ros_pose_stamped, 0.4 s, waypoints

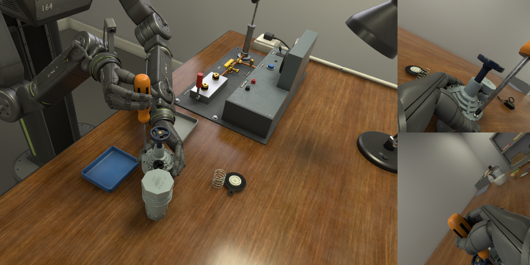R 575 -218 243, 97 23 -10, 23 -97 1, 11, tips 14 29 103, 20 53 104, 6 53 105, -9 36 47, -18 35 42. L 601 -223 70, 8 -95 -31, -100 -8 -1, 71, tips 12 1 104, 18 -87 105, 3 -79 106, -11 -77 103, -23 -77 90. Camera 840 -581 566, -29 69 -67, 87 49 12
right_pose: {position: {x: 0.5751, y: -0.2179, z: 0.2431}, orientation: {x: -0.735, y: -0.090, z: -0.669, w: 0.073}}
right_gripper: {position: 0.0107}
right_thumb: {thumb_x: 0.0139, thumb_y: 0.0295, thumb_z: 0.1031}
right_index: {index_x: 0.0204, index_y: 0.0526, index_z: 0.1042}
right_middle: {middle_x: 0.0060, middle_y: 0.0530, middle_z: 0.1045}
right_ring: {ring_x: -0.0089, ring_y: 0.0359, ring_z: 0.0471}
right_little: {little_x: -0.0181, little_y: 0.0350, little_z: 0.0424}
left_pose: {position: {x: 0.6008, y: -0.2225, z: 0.0700}, orientation: {x: 0.593, y: -0.551, z: 0.435, w: 0.394}}
left_gripper: {position: 0.0714}
left_thumb: {thumb_x: 0.0116, thumb_y: 0.0014, thumb_z: 0.1044}
left_index: {index_x: 0.0178, index_y: -0.0867, index_z: 0.1050}
left_middle: {middle_x: 0.0029, middle_y: -0.0786, middle_z: 0.1064}
left_ring: {ring_x: -0.0111, ring_y: -0.0774, ring_z: 0.1026}
left_little: {little_x: -0.0230, little_y: -0.0774, little_z: 0.0903}

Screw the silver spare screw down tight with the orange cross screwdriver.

right_pose: {position: {x: 0.5762, y: -0.2174, z: 0.2424}, orientation: {x: -0.736, y: -0.056, z: -0.674, w: 0.044}}
right_gripper: {position: 0.0000}
right_thumb: {thumb_x: 0.0133, thumb_y: 0.0474, thumb_z: 0.0962}
right_index: {index_x: 0.0185, index_y: 0.0434, index_z: 0.1008}
right_middle: {middle_x: 0.0044, middle_y: 0.0433, middle_z: 0.1004}
right_ring: {ring_x: -0.0090, ring_y: 0.0358, ring_z: 0.0468}
right_little: {little_x: -0.0176, little_y: 0.0347, little_z: 0.0429}
left_pose: {position: {x: 0.6013, y: -0.2221, z: 0.0692}, orientation: {x: 0.596, y: -0.548, z: 0.432, w: 0.397}}
left_gripper: {position: 0.0564}
left_thumb: {thumb_x: 0.0150, thumb_y: -0.0185, thumb_z: 0.1054}
left_index: {index_x: 0.0164, index_y: -0.0783, index_z: 0.1070}
left_middle: {middle_x: 0.0025, middle_y: -0.0646, middle_z: 0.1045}
left_ring: {ring_x: -0.0108, ring_y: -0.0762, ring_z: 0.1027}
